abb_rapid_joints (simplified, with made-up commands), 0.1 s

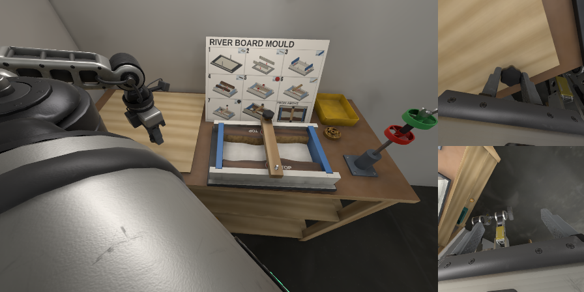R joints -27 126 32 117 -61 76 -138, 371 -282 262, 0 0 -100, 0 -100 0, 110. L joints 82 119 -101 133 -101 74 15, 195 440 94, 0 1 -100, -1 -100 -1, 37. Torso joints 420. Base. Head 45 52. Camera 93 54 486, 43 44 -79, 71 -70 0
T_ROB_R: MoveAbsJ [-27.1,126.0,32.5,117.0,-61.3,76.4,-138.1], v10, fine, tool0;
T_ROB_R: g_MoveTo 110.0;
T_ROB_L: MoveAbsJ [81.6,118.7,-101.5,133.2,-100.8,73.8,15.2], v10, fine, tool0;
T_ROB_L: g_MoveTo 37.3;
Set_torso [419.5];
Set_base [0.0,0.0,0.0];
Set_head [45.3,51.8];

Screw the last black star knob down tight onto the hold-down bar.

T_ROB_R: MoveAbsJ [-27.0,126.0,32.5,116.9,-61.2,76.6,-138.2], v10, fine, tool0;
T_ROB_L: MoveAbsJ [83.2,108.4,-99.3,138.4,-100.5,78.3,47.2], v500, fine, tool0;
T_ROB_L: g_MoveTo 27.4;
Set_torso [418.0];
